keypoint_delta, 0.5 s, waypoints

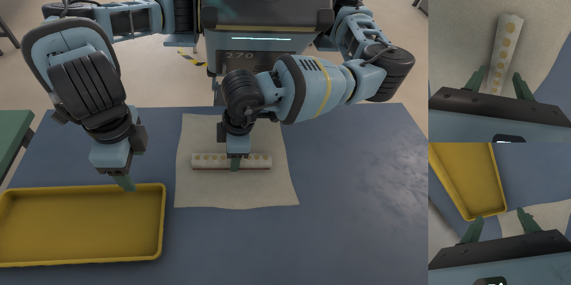R -155 415 240, 1 100 0, 0 0 100, 73. L 54 517 335, 0 100 -1, 1 -1 -100, 60. Base. Camera 557, 1 81 59, 100 -1 0

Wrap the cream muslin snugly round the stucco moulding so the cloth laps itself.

R572569495499501544499501455 L584490429500500532501500469 B500500500
